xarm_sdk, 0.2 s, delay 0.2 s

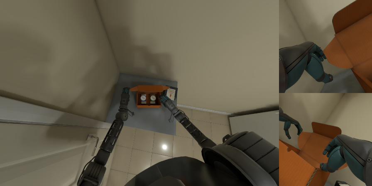R 376 -302 114, 84 23 -50, 48 12 87, 29, tips 15 25 124, 21 70 126, 4 70 125, -13 70 121. L 539 -66 148, 65 -42 -63, -57 28 -77, 56, tips 15 -11 124, 20 -83 126, 4 -82 126, -12 -83 122. Base. Head -24 68. Camera 212 -23 912, 34 -15 -93, -41 -91 0
right.set_servo_cartesian([376.2, -302.4, 114.2, 119.8, -0.4, 105.3])
right.set_gripper_position(258)
right.move_thumb(14.6, 25.5, 123.7)
right.move_index(21.1, 69.6, 125.6)
right.move_middle(3.7, 69.7, 125.5)
right.move_ring(-12.6, 69.7, 121.5)
left.set_servo_cartesian([539.1, -65.7, 147.7, -129.3, -3.5, -119.9])
left.set_gripper_position(498)
left.move_thumb(14.8, -11.5, 124.4)
left.move_index(19.8, -83.4, 125.5)
left.move_middle(4.4, -82.1, 125.7)
left.move_ring(-12.5, -82.7, 121.7)
base.move(0.0, 0.0, 0.0)
head.move(-24.3, 67.9)

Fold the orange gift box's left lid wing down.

right.set_servo_cartesian([374.7, -303.6, 106.5, 120.2, -0.2, 105.1])
right.set_gripper_position(466)
right.move_thumb(11.8, 2.4, 124.4)
right.move_middle(3.7, 69.2, 125.9)
right.move_ring(-12.7, 70.1, 121.5)
left.set_servo_cartesian([494.4, -83.9, 141.2, -129.3, -3.3, -120.2])
left.set_gripper_position(494)
left.move_thumb(14.7, -11.1, 124.7)
left.move_index(21.1, -81.6, 125.6)
left.move_middle(4.4, -81.7, 125.7)
left.move_ring(-12.5, -82.6, 121.7)
base.move(-0.1, 0.0, 0.0)
